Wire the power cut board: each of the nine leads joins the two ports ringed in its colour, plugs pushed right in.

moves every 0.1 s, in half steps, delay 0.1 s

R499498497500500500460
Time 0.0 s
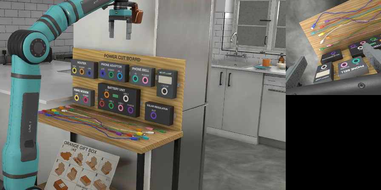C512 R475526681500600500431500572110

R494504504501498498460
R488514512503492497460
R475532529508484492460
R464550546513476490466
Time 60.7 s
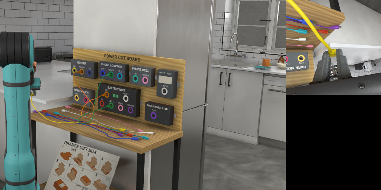C512 R361606732498566575400500497013

R562486591505546498500
R551484597505546498500
R541482599508546497500
R536484602508544497500
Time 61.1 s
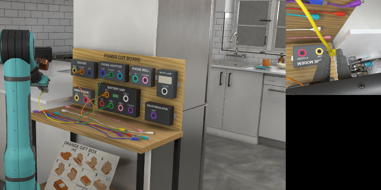C512 R373604751522564574404500529013

R539498603509544495500
R548516602509540495500
R558540594509534495500
R565556583506528496500
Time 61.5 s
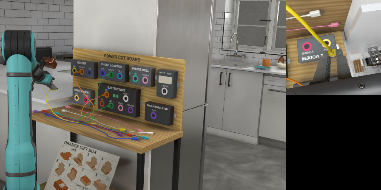C512 R381606770542560568415500552013

R566568564503520497500
R563572552503514497500
R551560534
R537544520503504499500
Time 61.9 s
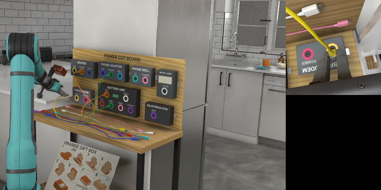C512 R393619781550557565420500560013

R518522508
R506506500
hold
hold
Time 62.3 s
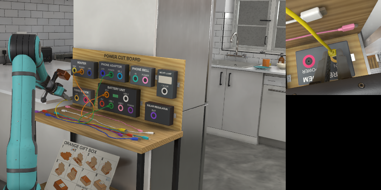C512 R395622782550557565421500561013

R511496511
R520496524
R529498534
R529498534
R525496528
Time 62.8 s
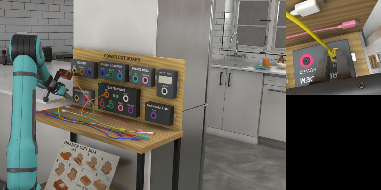C512 R399623787550557565421500561013

R519494521
R516496518
R515496517
R515498517
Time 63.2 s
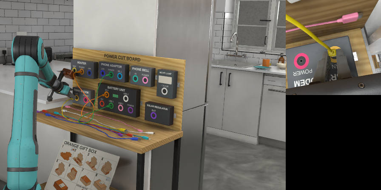C512 R402622791550557565421500561013

R515502517
R512502514
R512502514503500499500
hold
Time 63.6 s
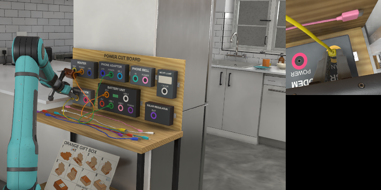C512 R403622792550558564421500561013

hold
R505500504
R501496498503498499514
R500496496
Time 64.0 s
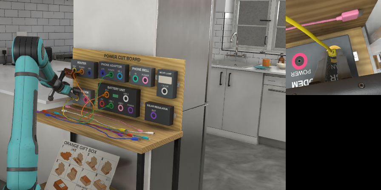C512 R403622792550558564421500562022

hold
hold
R496492494
R490486487
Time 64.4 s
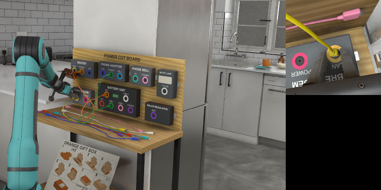C512 R403622792550557565421500561027

R482474475
R468456458
R455440442
R443430433497500501500
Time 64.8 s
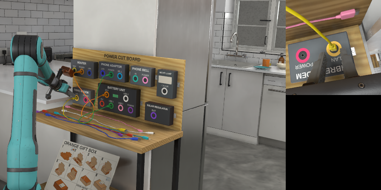C512 R398616786550557565421500561027

R438424426497498501500
R439424423497500501500
R443424418497502501500
R454424414497506503500
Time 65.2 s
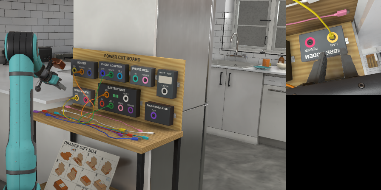C512 R386603772550558564421500561027

R465426407497510503500
R483430400497516503500
R503434395497522503500
R527444394498528504500
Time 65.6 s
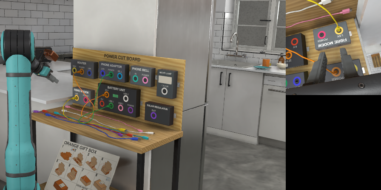C512 R382590755554560559427500568027

R546454394497532503500
R566468400497536503500
R579478405497540503500
R591488412497542501500
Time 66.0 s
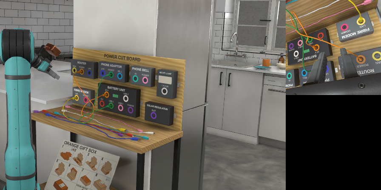C512 R392583736564562545443500582027

R599494418497542501500
R603500424497542501500
R607504430499542502500
R606512432499544502500
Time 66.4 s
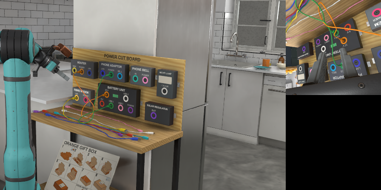C512 R411583722572564527466500594027

R608516432499544502500
R608522434499544502500
R607528436499542502500
R604538437499544502500
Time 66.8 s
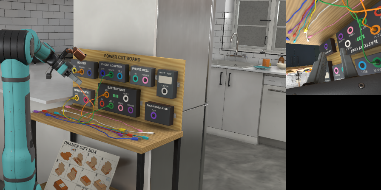C512 R430587710575565507492500600027

R602546438499544502500
R599556444498544504500
R592566450500542504500
R585580457500540504500
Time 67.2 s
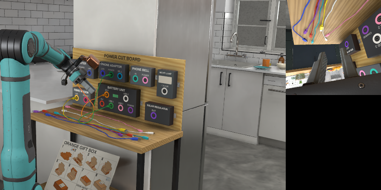C512 R448597700572568486519500598027

R576590462500538504500
R564596472500534504500
R550594480503530503500
R533578488501522503500
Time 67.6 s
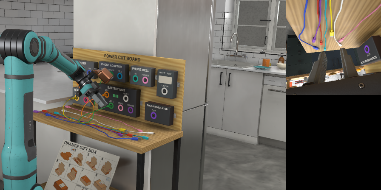C512 R460615695566570471540500592027

R520554493501514503500
R509528495
R503510497
hold
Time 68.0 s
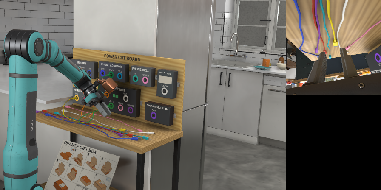C512 R462622694563571467546500589027

hold
R515502491500502500500
R531508483500504500500
R561518469503508499500
R580526460503510499500
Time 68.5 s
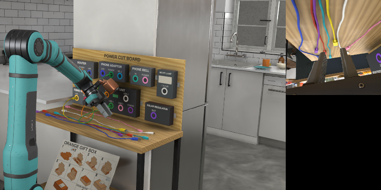C512 R466623692562571466547500588027

R586538456501512498500
R574546462500510500500
R548550474
R522544488
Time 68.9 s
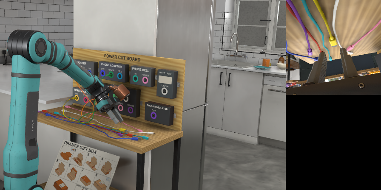C512 R481631685560571463553500585027

R504526495
hold
R499500497
hold
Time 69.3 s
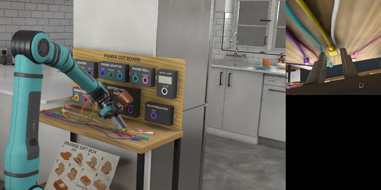C512 R482636684560571463553500585027

R501498498500500500473
hold
hold
hold
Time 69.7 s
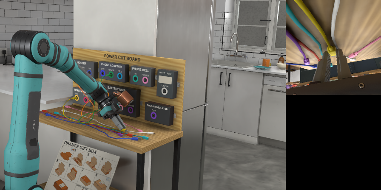C512 R482636684560571463553500585013

R496490500
R490476502
R473456508500496500500
R451438514502490501500
R428428522502484501500
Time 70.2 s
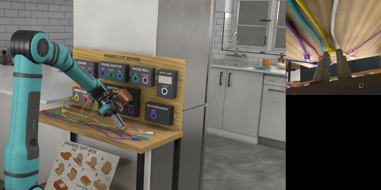C512 R479631686561571463552500585013

R411426526502482501500
R403430529501478503500
R398436531501478503500
R396440532501476503500
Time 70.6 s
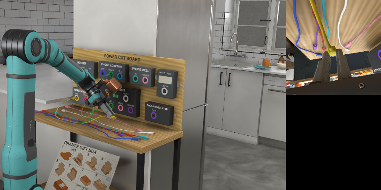C512 R463618691564571472541499591013

R395442539501474503500
R397444544501472503500
R399446549499472502500
R400448554500472500500
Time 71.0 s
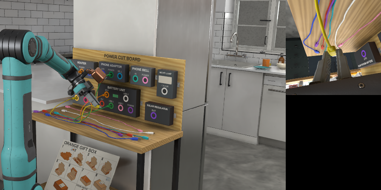C512 R444608699567572483525499597013

R402448559500470500500
R403450561500470500500
R405452567500468500500
R406452569500468500500
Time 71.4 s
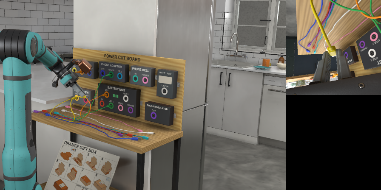C512 R426598710570572495507500600013

R407454572500468500500
R408454574503468499500
R409454577503468499500
R412456580503466499500
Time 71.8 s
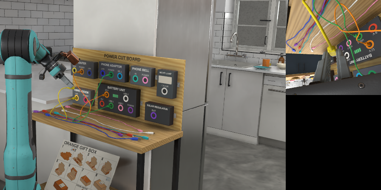C512 R409590723570571510486500599013

R417458585501464498500
R424462594501462498500
R432464602501460498500
R444470609503458499500
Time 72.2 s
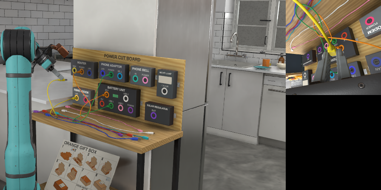C512 R394583740567570525465500594013

R459474615503456499500
R475482622502456501500
R491490626502456501500
R509498625502458501500
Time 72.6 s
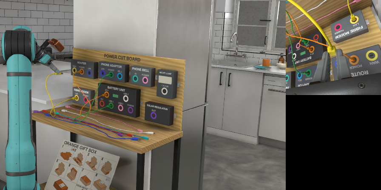C512 R386579761558570542441501581013

R523502616502462501500
R528506598502468501500
R526506572502476501500
R521504543502484501500
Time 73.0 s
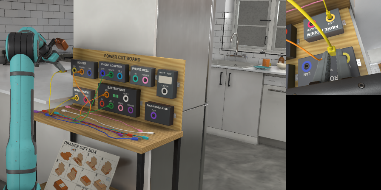C512 R390580782546571553424500565013

R511500520
hold
hold
hold
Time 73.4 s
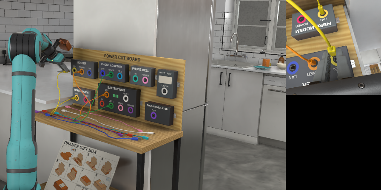C512 R391580786543570556421500561013

R511496509
R521496522
R529496534
R528496536
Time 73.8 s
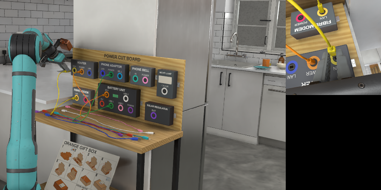C512 R394580788543571556421500561013

R524496530501500498500
R519496521
R515496515
R515498515
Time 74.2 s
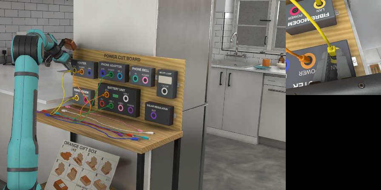C512 R398580794544571556421500561013

R515500517
R515502517
R512502512
hold
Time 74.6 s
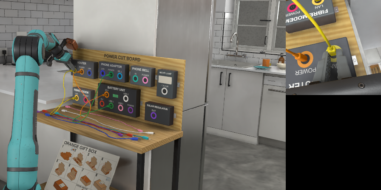C512 R399580796543571555421501561013

hold
R506500502
R499498497503500499514
R500498496
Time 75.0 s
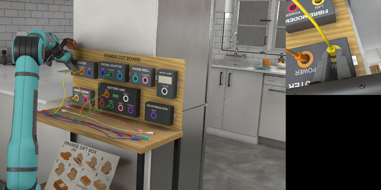C512 R399580796543571555421500561015

hold
hold
R497490492
R491484485
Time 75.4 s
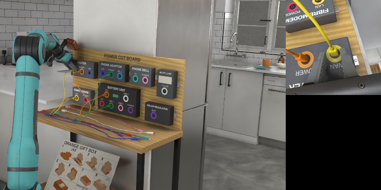C512 R400580796544571556421500561027

R483474473
R472462447500504500500
R468456422499508502500
R478466396499514502500
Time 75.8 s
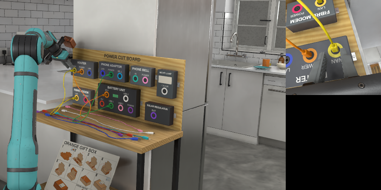C512 R395575788545571555422500563027

R496478379497518503500
R514492374496524505500
R528496375494528504500
R542502379494532504500
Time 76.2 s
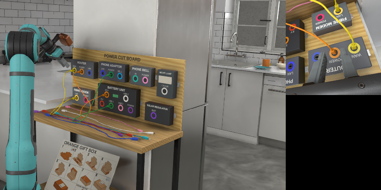C512 R396572766550573547432500573027

R554504382496536505500
R567506387495538507500
R577506393495540507500
R586508402495542507500
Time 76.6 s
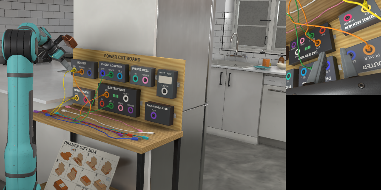C512 R407574745557575533450499587027

R592512408496544505500
R598512415498544506500
R603514419498544506500
R607512425498544506500
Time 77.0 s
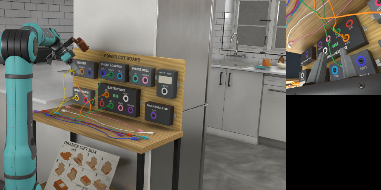C512 R425576729560578516475499597027

R610516429498544506500
R613518437498542506500
R615518437498542506500
R615520442500544504500
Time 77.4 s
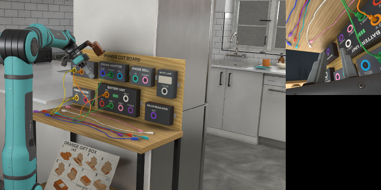C512 R445580717559581499502500600027

R613526443500544504500
R612532445499544502500
R610540444500544500500
R608548448499542497500
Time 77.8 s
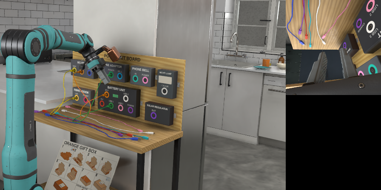C512 R465586707555582484529500596027

R603556450499542497500
R596568456496540494500
R590578460495540491500
R579588466493536491500
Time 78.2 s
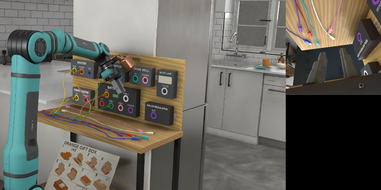C512 R483598699551580469553499585027

R568598472492534488500
R553604483490528487500
R537600489488522486500
R521582496489514489500
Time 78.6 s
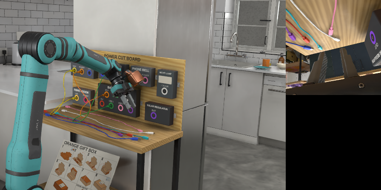C512 R493617695549574455568500574027

R510558498493508491500
R503530497496504494500
R501510498499502497500
hold
